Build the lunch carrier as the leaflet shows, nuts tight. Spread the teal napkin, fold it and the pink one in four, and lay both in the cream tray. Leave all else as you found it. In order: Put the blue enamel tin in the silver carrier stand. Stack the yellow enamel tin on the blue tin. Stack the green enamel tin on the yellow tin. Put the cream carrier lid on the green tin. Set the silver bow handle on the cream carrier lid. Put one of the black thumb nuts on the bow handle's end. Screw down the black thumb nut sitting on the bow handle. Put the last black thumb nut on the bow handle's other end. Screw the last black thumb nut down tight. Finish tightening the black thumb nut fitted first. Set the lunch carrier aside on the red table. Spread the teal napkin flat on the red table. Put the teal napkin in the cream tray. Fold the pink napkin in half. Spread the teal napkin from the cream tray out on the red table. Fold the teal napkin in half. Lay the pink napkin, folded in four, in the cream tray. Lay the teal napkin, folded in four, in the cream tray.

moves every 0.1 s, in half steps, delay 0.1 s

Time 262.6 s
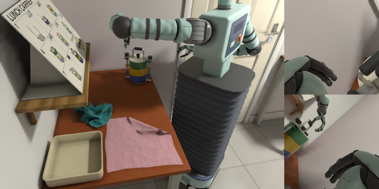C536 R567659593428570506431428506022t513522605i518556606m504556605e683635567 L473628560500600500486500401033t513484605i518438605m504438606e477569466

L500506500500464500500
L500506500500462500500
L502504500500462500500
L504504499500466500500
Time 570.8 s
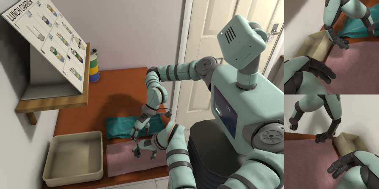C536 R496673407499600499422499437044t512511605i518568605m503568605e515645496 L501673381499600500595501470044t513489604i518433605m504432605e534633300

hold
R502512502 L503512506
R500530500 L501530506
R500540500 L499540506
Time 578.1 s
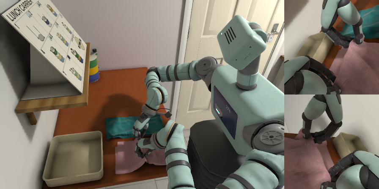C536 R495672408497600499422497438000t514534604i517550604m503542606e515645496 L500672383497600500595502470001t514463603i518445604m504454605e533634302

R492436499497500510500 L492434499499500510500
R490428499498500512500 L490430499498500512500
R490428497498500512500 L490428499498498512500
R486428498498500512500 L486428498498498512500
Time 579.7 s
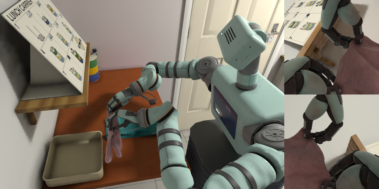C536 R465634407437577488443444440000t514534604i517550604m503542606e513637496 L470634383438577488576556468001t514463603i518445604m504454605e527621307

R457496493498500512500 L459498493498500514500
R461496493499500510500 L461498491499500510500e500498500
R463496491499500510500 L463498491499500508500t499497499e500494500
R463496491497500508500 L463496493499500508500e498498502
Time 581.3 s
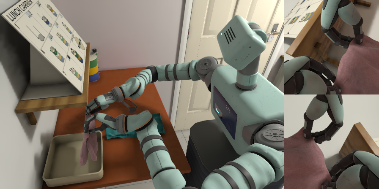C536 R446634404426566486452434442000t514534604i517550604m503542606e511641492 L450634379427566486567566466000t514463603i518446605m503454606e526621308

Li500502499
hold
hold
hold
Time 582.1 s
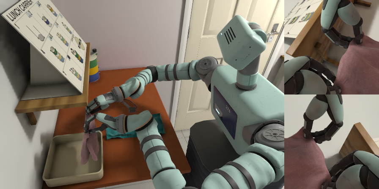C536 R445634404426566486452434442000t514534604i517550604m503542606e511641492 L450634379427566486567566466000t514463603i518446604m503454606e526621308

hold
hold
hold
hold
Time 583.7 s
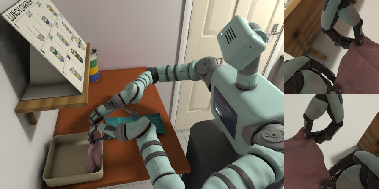C536 R447649404440579488441446440000t514534604i517550604m503542606e512643491 L452649379439579489577555468000t514463603i518446604m503454606e527625307

R465524492501500492500 L465524492503500492500e494502513
R459526491501498492500 L459526491503500492500e492502517
R457530491503500492500 L457530491501500490500e490502519
R457534491503500490500 L457534491501500490500e489504524
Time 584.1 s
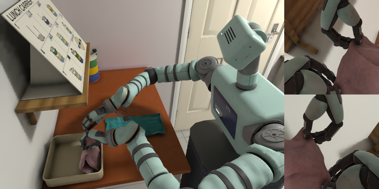C536 R439656402445583490438451439000t514534604i517550604m503542606e510641488 L444656378446583490581549469000t514463603i518446604m503454606e526626310

R454538490502500488500 L455538492503500490500
R454540490500500488500 L454540490502500488500
R455540492500500488500 L454542490502500488500
R455540492502500488500 L454540490502500488500
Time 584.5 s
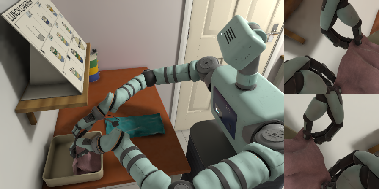C536 R429666400454588491433458438000t514534604i517550604m503542606e507640480 L434666376454588491585542470000t514463603i518446604m503454606e523627315

R456540489503500490500 L457540491502500488500
R458540489503500490500 L459540491503500490500
R461538491503500490500 L461538491503500492500
R465534492501500492500 L465534492501500492500
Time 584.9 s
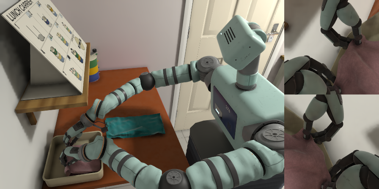C536 R418676398462592493430466437000t514534604i517550604m503542606e504638469 L424676373462592493589535470000t514463603i518446604m503454606e520628324

R471530494501500494500 L471530496501500492500
R479524497501500496500 L477524497
R486518498501500496500 L483518496500500498500
R494508497 L496510497500500498500
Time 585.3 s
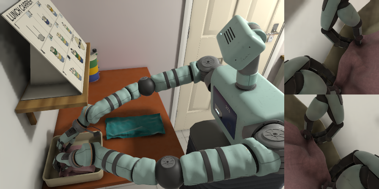C536 R412683396467594493429470437000t514534604i517550604m503542606e504636455 L417683372467594494591530470000t514463603i518446604m503454606e518630337

hold
hold
hold
hold
hold
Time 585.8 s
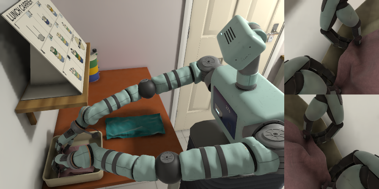C536 R410684396467594494428471437000t514534604i517550604m503542606e504636449 L416684372467594494591530470000t514463603i518446604m503454606e518631342

Rt499504498i501500500m500497498 Lt499497499i500501500m501503499
Rt499496500i501504501m500506500 Lt499506501i500498501m500495500
Rt499487500i500509501m500515499 L506494499t499516501i500495501m500488500
Rt499484501i500510501m500514500 Lt499519501i500494501m500486499
R508494503m500514500
Lm500494500
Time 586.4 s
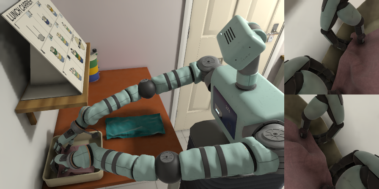C536 R410684396467594494428471437017t513526604i518557605m503553605e504636449 L415684372467594494591530471018t513474604i518442605m503445606e518631342

Rt500494500 Lt499505500
Lt500504500
Rt499495501
Lt500504500
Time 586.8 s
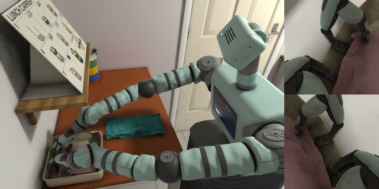C536 R411684396467594494428471437029t513519604i518561605m503561606e504636450 L415684372467594494591530471029t513481604i518440605m503440605e518631342

hold
hold
R506496501 L508496499t500503501
Rt500496500
hold
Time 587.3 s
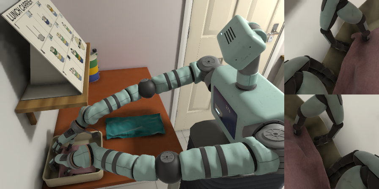C536 R411683396467594494428471437030t512518605i518561605m503561606e504636450 L416683372467594494591530471030t513483604i518440605m503440605e518631342

R508494501t501497500 L508494499
R508486501 L508486499500500502500
R508474503501502504500t501499500 L508474501501500504500
R512458502499502506500t500501500 L512460500499500504500t500499500
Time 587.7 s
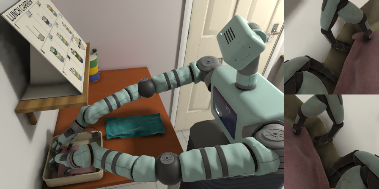C536 R411682396467594494428471437033t513515605i518561605m503561606e504636451 L416682372467594494591530471032t513484605i518440605m503439605e518631340

R517448504499500504500t500502500 L516448500499500504500t500498500e498470468
R527442505499500504500t500503500 L527442503499500506500
R543442509499500506500t500502500 L543444507
R560448511499500506500 L560448511501500504500
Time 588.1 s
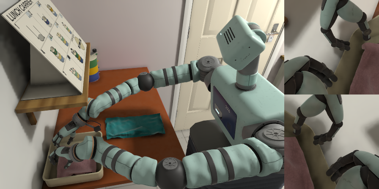C536 R414671397463593493429467438031t513517605i518561605m503561606e502633461 L419672372463593493589534470031t513483605i518440605m503439605e518625331

R570454513 L570452513501500504500
R578462514e512494563 L578462514
R585474515e514494559 L583472516500500498500
R585484515501498494500 L585482515501500494500
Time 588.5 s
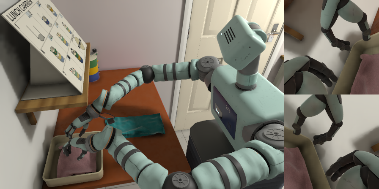C536 R429662400461592493430465438031t513518605i518561605m503561606e504633477 L434662375461592493589536471031t513483605i518440605m503439605e522620318

R583490516501498490500 L585490515501500492500
R570494513501500492500 L570494513501500492500e508490481
R551496508501500494500 L552496510
R531496504 L531496506499500494500
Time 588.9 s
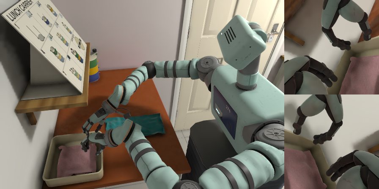C536 R446660403464593493428468438031t513518605i518561605m503561606e508632488 L451660379464593494590533471030t513483605i518440605m503439605e525618310

R514496502 L512498502499500496500
hold
hold
L504496499
hold
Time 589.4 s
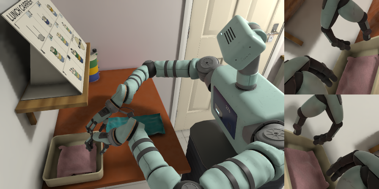C536 R448660404466594494428469437031t513518605i518561605m503561606e508632490 L453661379466594494591531471030t513483605i518440605m503439605e525618310

hold
hold
R512500513501500496500t500498500i500503500m500503500 L512498513501502496500t500501500i500498500m500498500
R526500529501502492500t500493500i500507500m500507500 L524500529501502492500t500506500i500493500m500493500
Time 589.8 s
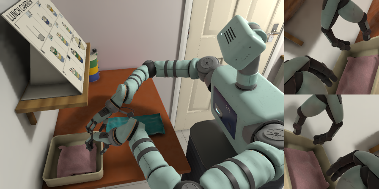C536 R448660404466594494428470437031t513518605i518561605m503561606e508632490 L453661380466594494591530471031t513483605i518440606m503439605e525617310

R540502545500502488500 L538502548502502488500i500493500
R550504560502502484500 L551504564504502483500
R557506569503502479500 L555506570504502481500
R559510571503502479500 L555510572502504482500
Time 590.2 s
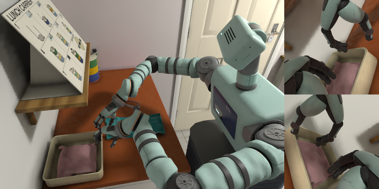C536 R457662415476597495424478438043t513511605i518567605m503567606e512630499 L462662391476597496593522470042t513488605i518433606m503433605e523617315

R557516567502502484500 L555514568502504484500e484498550
R554520564502502486500 L553518564502502486500
R552522560502502486500 L550524560502502488500
R550526558502502488500 L548528558503502490500
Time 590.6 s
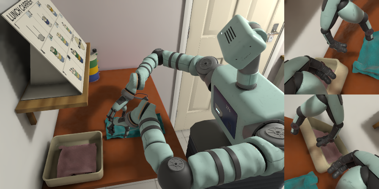C536 R470666430487599497422488439044t513511605i518568605m503568606e522625513 L474666406488599498594511468043t513488605i518433605m503433605e519617325

R548528556503502490500 L546528557503502492500
R547530554503502490500 L545528555501500492500
R547528552501502490500 L545528553501500492500
R545526549501500492500 L543526549503502492500
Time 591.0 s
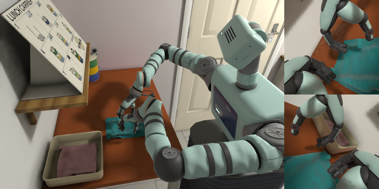C536 R480673443495600499420495440044t513511605i518568605m503568606e532622522 L484673419495600499595505468043t513488605i518433605m503433605e517621336

R535520538501500494500 L533520538
R523512523501500496500 L523512525501500496500
R511504511 L514506512
hold
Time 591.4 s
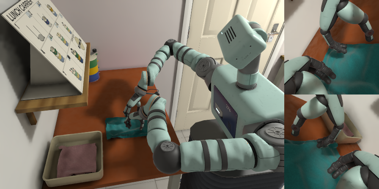C536 R486678451499600499420498440044t513511605i518568605m503568606e541617528 L490678427499600500594501467043t513488605i518433605m503433605e517624344

hold
R502498498
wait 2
L502496498
L501494496
hold
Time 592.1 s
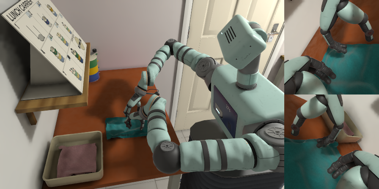C536 R486678451499600499420499440044t513511605i518568605m503568606e541617528 L490678427499600500594501467043t513488605i518433605m503433605e517625345

hold
R502496498
hold
R503506496 L504506498
R503522496 L503522496
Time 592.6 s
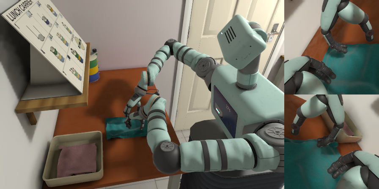C536 R486678451499600499420499440044t513511605i518568605m503568606e541617528 L490678427499600500594501467043t513488605i518433605m503433605e517624344

R501530496502502498500 L503530496500502500500
R501528496 L501530496
R503522496500500500500 L501524496
R504516498 L504518498
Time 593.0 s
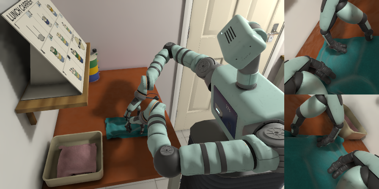C536 R486685450500600500419500441044t513511605i518568605m503568606e540622527 L490685426499600500594501466043t513488605i518433605m503433605e518629344

R502508498 L504510499
hold
R502504500 Lt501501500
L500504498
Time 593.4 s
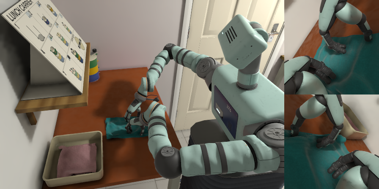C536 R486686450500600500420500441044t513511605i518568605m503567605e539624527 L490686427499600500594501466043t512488605i518433605m503432605e518630344

Lt501502500
Rt500503500i500498500m500498500 Lt501498500i500502500m500502500
Rt500506500i500495500m500495500 Lt501495500i500505500m500505500
hold
Ri500495500m500495500 Li500506500m500505500
Rt501505500i500495500m500495500 Lt501495500i500506500m500505500
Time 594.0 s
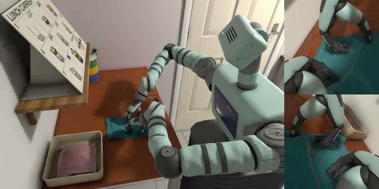C536 R487686450500600500420500441038t512513605i518564605m503564605e539624527 L490686427499600500594501466038t512487605i518436606m503437605e518630344

Rt501505500i500495500m500495500 Li500506500m500505500
Ri500495500m500495500 Lt500495500i500506500m500505500
Rt501505500i500495500m500495500 Lt500495500i499507500m500505500
Rt500505500i500494500m500495500 Lt500495500i499507499m500505500
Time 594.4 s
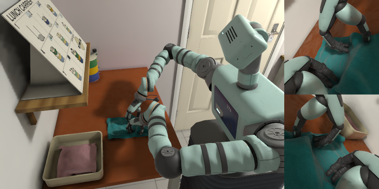C536 R487686450500600500420500441032t512515605i518560606m503558605e539624527 L490686427499600501594501466030t512484605i518440606m503442605e518630344

Rt500505500i500494500m500495500 Lt500495500i499508499m500505500
Rt500506500i499493500m500495500 Lt500495500i500504499m500505500
Rt500506500i499493500m500495500 Lt500494500m500505500
Rt501506500i500493500m500495500 Lm500505500
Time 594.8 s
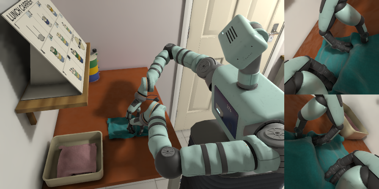C536 R487686450500600500420500441022t512519605i518555606m503553605e539624527 L490686427499600501594501466020t512480605i518446605m503447605e518630344

Rt501506500i500492499m500495500 Lt500494500i500499500m500506500
Rt501506500i500491499m500495500 Lt500494500m500506500
Rt500506500i499496499m500495500 Lt501493499m500506499
Rt500507500m500494500 Lt501493499m500501499
